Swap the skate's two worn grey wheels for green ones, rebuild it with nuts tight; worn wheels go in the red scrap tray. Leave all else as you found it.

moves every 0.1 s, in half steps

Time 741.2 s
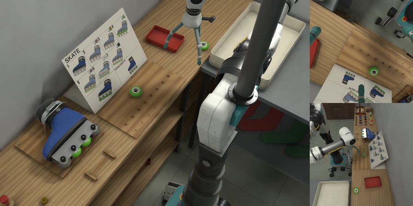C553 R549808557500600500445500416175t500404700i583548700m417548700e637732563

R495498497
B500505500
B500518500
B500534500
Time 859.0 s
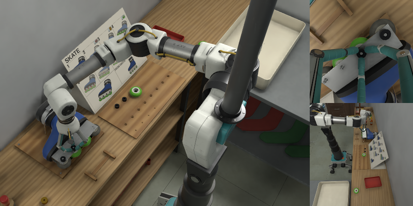C553 R433849454500600500401500515017t500486699i513507699m487508699e499754510

R502498501500374500500t500499500i500501500m500501500
R500498500500456500500t500499500i501501500m499501500
R501498498500548500500t500498500i501500500m499501500
R499498497502618501500t500498500i502500500m498501500
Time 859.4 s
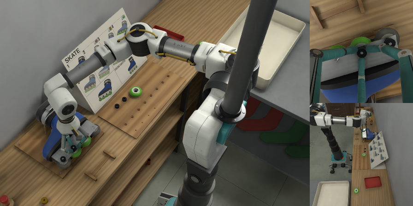C553 R433849454500600500400500498021t500484699i516509699m486509699e499754511

R499498497502642501500t500497500i502501500m498501500
R500498496500648500500t500498500
R502498497500648500500t500498500i500501500e500500500
R502498497500648500500m499500500
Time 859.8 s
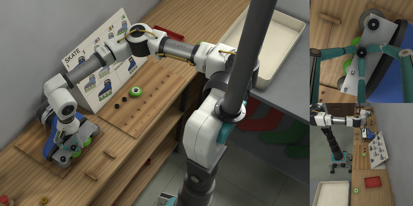C553 R433849454500600500435500576026t500481699i517510699m484510699e499754510

R501498498500648500500t500499500
R500498496500648500500i501500500
R499498497500648500500
R501498498502648501500
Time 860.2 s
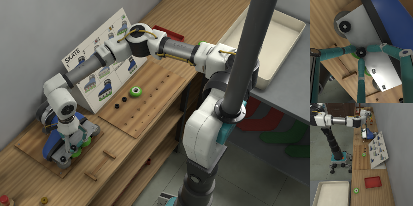C553 R433849454500600500518500598027t500481699i517510700m483510699e499754510

R501498498502648501500
R502498497502650501500
R501498498500650500500
R499498497500648500500
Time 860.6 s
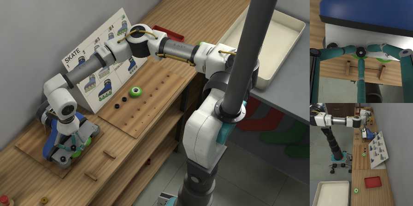C553 R433849454500600500588500547027t500481699i518510700m483510699e499755510

R501500498500648500500
R500500496502648501500
R502500497502648501500
R500498496502648501500
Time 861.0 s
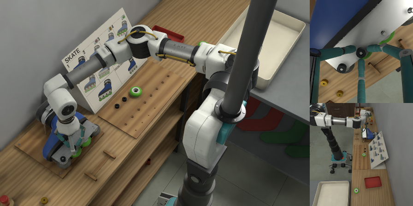C553 R433849454500600500592500462027t500481699i518510700m483510699e499756510

R501498498500648500500
R501498498500650500500
R501498498500650500500
R501498498500648500500
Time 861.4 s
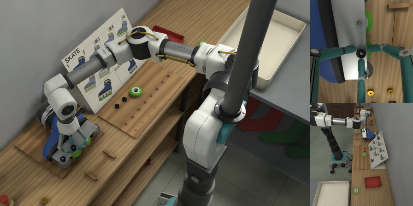C553 R433849454500600500528500404027t500481699i518510700m483510699e500758511

R501498498500648500500t500502500i497499500m502499500e502502501
R501498498502648501500t500504500i496498500m504498500
R499498497502640501500t500504500i496498500m504498500
R500498496500600500500t500504500i496497500m504498500
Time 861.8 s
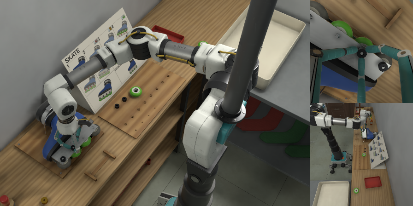C553 R433849454500600501445501416020t500484699i514508700m486509700e500758511

R499498497500552500500t500504500i496497500m500499500
R501498498t500501500i498500499m501498499
Rt500504498i493498497m507495497
Rt500507497i488495495m511493496
R501498498500492500500
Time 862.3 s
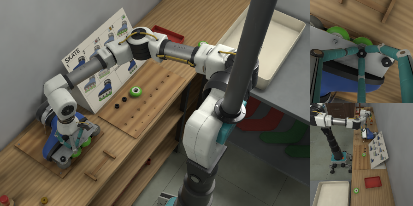C553 R433849454500600500434500424017t500486699i514507699m487508699e500759510

R501498498500450500500
R501498498500402500500m511493496
R499498497500368500500i489495496
R499498497500356500500m513495496
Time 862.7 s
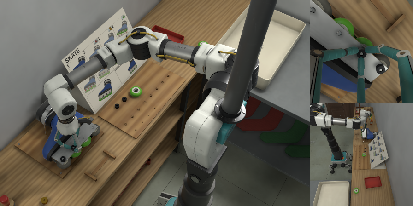C553 R433849454500600500475500403016t500486699i513508699m486507699e500758511

R499498497500352500500t500508498i488493496m514494495
R500496496500352500500t500509497i487493495m516494494
R502496497500352500500
R502498497500352500500
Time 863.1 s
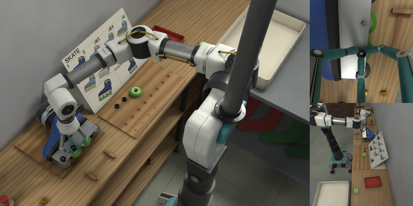C553 R433849454500600500559500419016t500487699i512507699m486507699e500757511

R502498497500350500500
R502498497500350500500
R502496497501350498500
R502498497503352499500
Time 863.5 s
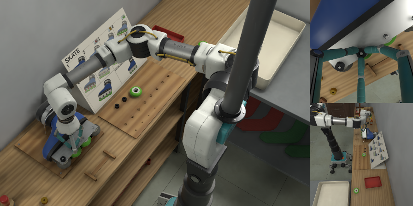C553 R433849454500600500600500495016t500486699i512507699m486507699e499756511

R502498497500352500500
R504498498500352500500
R504496498500352500500
R504498498500352500500m516495495
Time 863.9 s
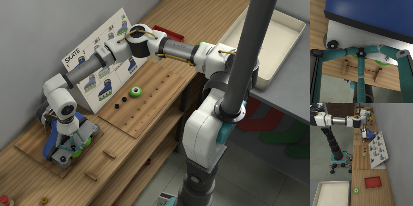C553 R433849454500600500567500575016t500486699i513506699m487507699e499755510

R504498498500350500500
R503498499501350498500
R503496499501350498500
R503498499501352498500
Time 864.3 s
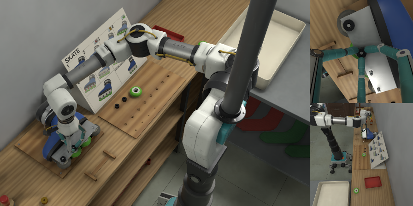C553 R433849454500600500483500599016t500486699i513506699m488508699e499754510

R503498499500352500500
R502498501500352500500
R502496501500352500500
R500496500500352500500t500507498i489496497m511495496
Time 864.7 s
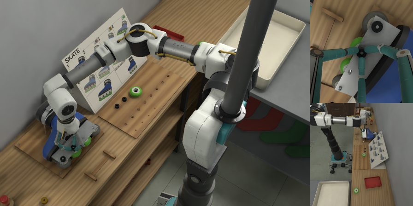C553 R433849454500600500413500549016t500487698i513506699m488508699e499754510

R500498500500352500500t500502499i496499499m504498499
R500498500500368500500t500499500i501500500m499500500
R501498498500450500500t500499500i501500500m499501500
R501498498500544500500t500499500i501500500m499502500
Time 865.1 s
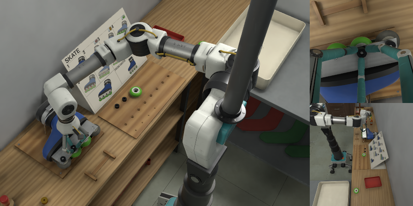C553 R433848454500600500402500478020t500485699i515508699m486508699e499753511

R500498496500616500500t500498500i502501500m498502500
R500498496500642500500
R500498496500648500500i500501499
R501498498500648500500t500499500i500501500m499500500
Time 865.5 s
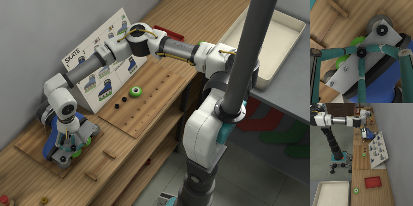C553 R433848454500600500414500550024t500483699i517508699m484510699e499754511

R501498498500648500500t500498500m499500500e500498500
R501498498502648501500m499500500
R501498498502648501500t500499501i500501500m499500500
R500498496500648500500
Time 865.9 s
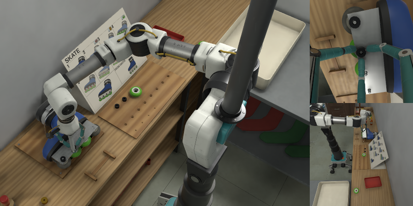C553 R433848454500600501485499599026t500481699i517509699m483510699e499753510

R500498496500648500500
R501498498500648500500
R501498498500648500500
R501498498502650501500
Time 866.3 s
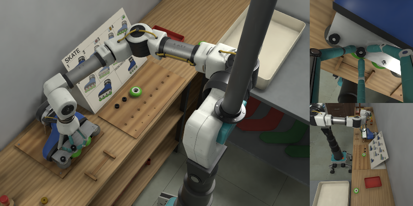C553 R433848454500600500567500574026t500481700i517510699m483510699e499754510

R501498498502650501500t500499500
R500498496502648501500
R500498496500648500500
R502498497500648500500
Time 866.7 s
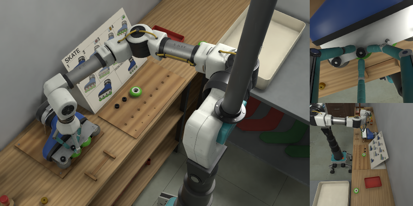C553 R433848454500600500600500494027t500480700i517510699m483510699e499755510

R501500498500650500500
R501500498500648500500
R499498497500648500500
R499498497502648501500
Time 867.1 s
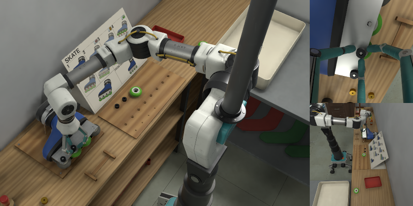C553 R433848454500600500558500419027t500480700i517510699m483510699e499757511

R501498498502648501500
R502498497500648500500t500504500i498498500m502499500
R501498498500650500500t500506500i496497500m504498500
R501498498500642500500t500506500m504498500
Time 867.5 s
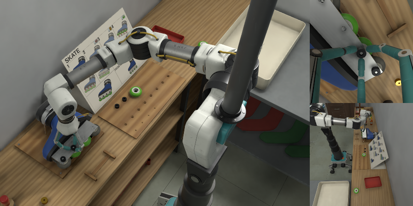C553 R433848454500600500473500404022t500484700i515508699m485509699e500758511

R501498498500600500500t500506500i496498500m504497500
Rt500501500i499500500m504497500
R499498497500516500500t500504498i494498498m505497498
Rt500508497i489495496m510494496e497494498
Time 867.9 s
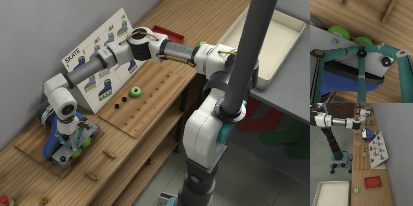C553 R433848454500600500435500424018t500486700i514507700m487508700e500759511

Rt500509497i488495496
Ri489496496m509494496
Rm509493496
R499498497500492500500
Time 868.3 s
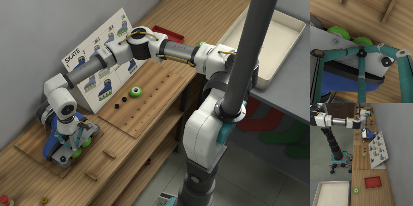C553 R433848454500600500434500425016t500487699i514506699m487508699e500758511

R500498496500450500500i488497496
R502498497500402500500m510493496
R501498498500368500500t500509497i488496496m511493496
R499498497500354500500t500510497i488493496m514494495
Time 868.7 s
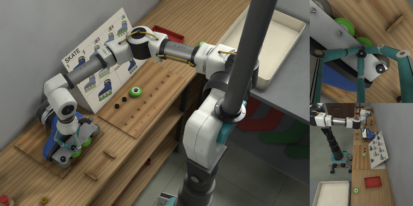C553 R433848454500600500474500403016t500487699i512508699m486507699e500758511

R499498497500352500500t500511496i488492495m516493494
R500498496500352500500
R500498496500352500500
R500496496500352500500m515493494
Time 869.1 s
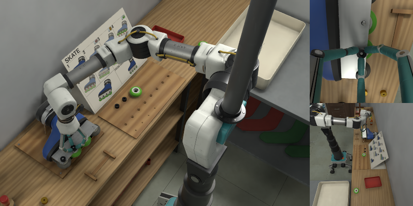C553 R433848454500600500559500419016t500487699i512507699m486507699e499757511

R502496497500350500500
R502498497500350500500
R503498495500350500500
R503498495500352500500
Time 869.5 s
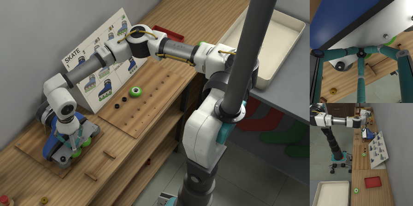C553 R433848454500600500600500495016t500487699i512506699m487507699e499756510

R504496498500352500500
R504496498500352500500
R504498498500352500500
R504498498500352500500
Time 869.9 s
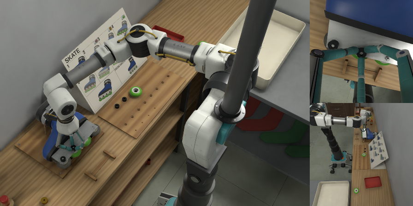C553 R433848454500600500567500575016t500486699i513506699m487507699e499755510

R503498499501352498500
R503496499503350499500
R503496499500350500500
R503496499500350500500i486495495
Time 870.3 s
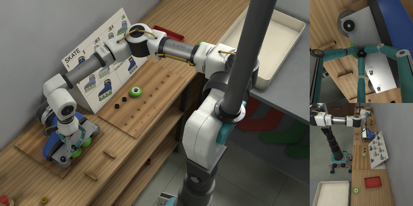C553 R433848454500600500483500599016t500487699i513506699m487507699e499754510

R502498501500352500500
R502498501500352500500
R502498501500352500500
R502496501501352498500t500508497i490495496m511495496
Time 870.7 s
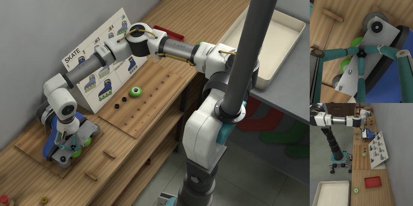C553 R433848454500600500413500549016t500487699i512507699m487507699e499754511

R500496500502352501500t500503499i497498499m504498499
R500496500502368501500t500499500i501500500m499500500
R500498500500450500500t500499500m499500500
R500498500500544500500t500498500i501501500m499501500
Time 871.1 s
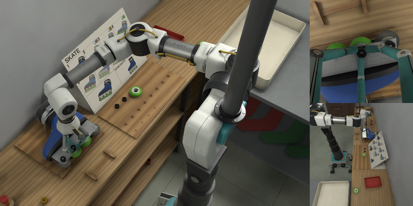C553 R433848454500600500402500478019t500485699i514508699m485508699e499753511

R499498497500616500500t500498500i501501500m498502500
R499498497500642500500t500497500i502502500
R502498497500648500500t500498500m499501500e498498496
R502498497500648500500t500498500i501501500
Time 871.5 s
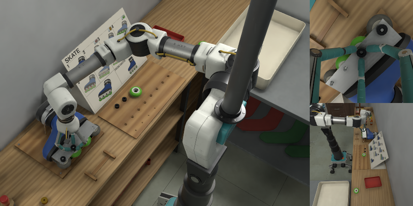C553 R433848454500600500414500550025t500482699i517509699m484509699e499754511

R502498497500648500500m499500500
R500500496500648500500
R501500498500648500500
R499498497502648501500
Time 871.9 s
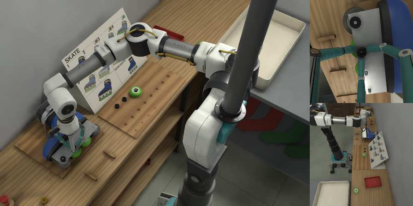C553 R433848454500600500485500599026t500481699i517510699m483509699e499754510

R501498498502650501500
R502498497502650501500
R501498498500648500500
R501498498500648500500
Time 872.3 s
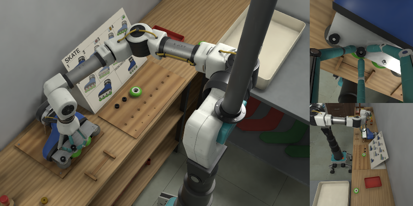C553 R433848454500600500567500574026t500481699i517510699m483509699e499754510

R499498497500648500500
R499498497502648501500
R499498497502648501500
R502498497502648501500
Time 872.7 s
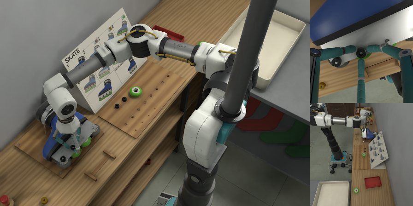C553 R433848454500600500600500494026t500481699i517510699m483509699e499755510

R502498497500650500500
R502498497500650500500
R501498498500648500500
R501498498500648500500
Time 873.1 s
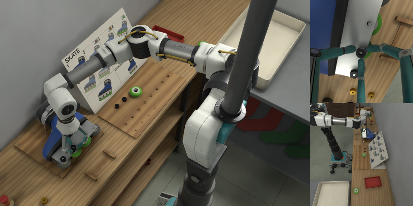C553 R433848454500600500558500418026t500481699i517510699m483509699e499757510

R501498498500648500500
R501498498500648500500t500502500i498499500m502499500
R499498497502648501500t500505500i496498500m504498500e498502496
R499498497502640501500i496498500m504498500
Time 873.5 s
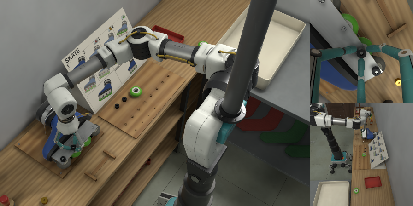C553 R433848454500600500473500404022t500483699i515509699m484509700e500758511

R500498496500600500500t500505500i496498500m504498500
R502498497500552500500t500501500i499500500m505498500
Rt500502499i496498499m503498499
Rt500506497i491496496m508494496
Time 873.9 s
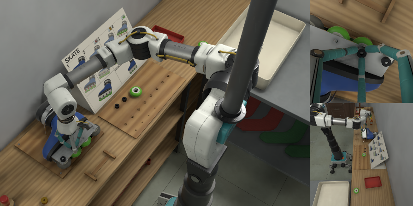C553 R433848454500600500435500424019t500485700i514507700m487509700e500758511

Rt500508497i489495496m510492495
R501498498500492500500
R501498498500450500500
R501498498500404500500t500506498i490497497
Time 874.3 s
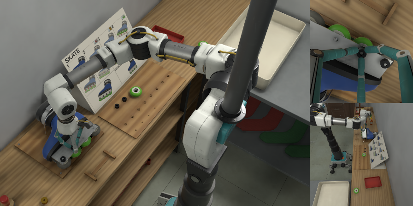C553 R433848454500600500447500415016t500486699i512507699m486507699e500758511

R499498497500368500500i491496497
R499498497500356500500
R499498497500352500500t500508498i491494497m513494496
R499498497500352500500t500509497i489494496m514494495
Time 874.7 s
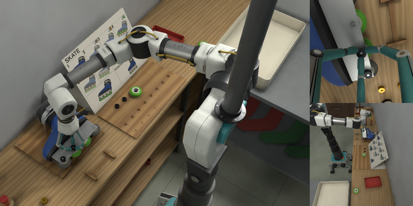C553 R433848454500600500529500404016t500486699i512507699m486507699e500757511

R499498497500350500500t500510497i488493495m515493494
R500498496500350500500m515492494
R502498497500350500500
R502498497500352500500
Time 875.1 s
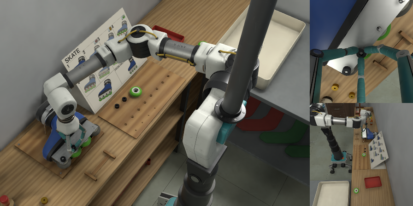C553 R433848454500600500593500463016t500486699i512507699m486507699e499756511

R502498497500352500500
R502498497500352500500
R502498497502352501500
R502498497502352501500
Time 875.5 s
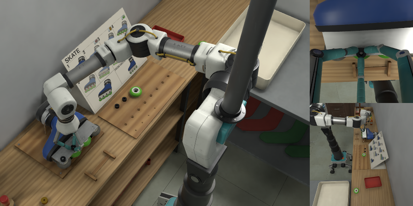C553 R433848454500600500587500549016t500486699i512506699m487507699e499755511

R504498498500350500500
R504498498501350498500
R504498498501352498500
R504498498501352498500
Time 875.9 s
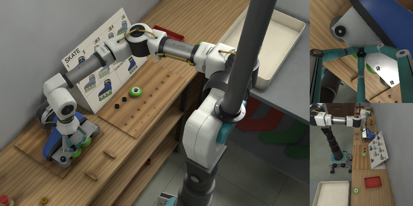C553 R433848454500600500517500599016t500486699i513506699m487507699e499754510

R503498499500352500500
R503498499500350500500i487495496
R503498499500352500500
R503498499501352498500
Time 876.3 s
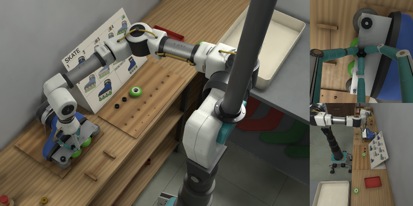C553 R433848454500600500434500575016t500486699i513507699m487507699e499753510

R502498501501352498500
R502498501500350500500t500507498i490495497m511494496
R500498500500350500500t500502499i496498499m504498499
R500498500500368500500t500499500i501500500m499500500
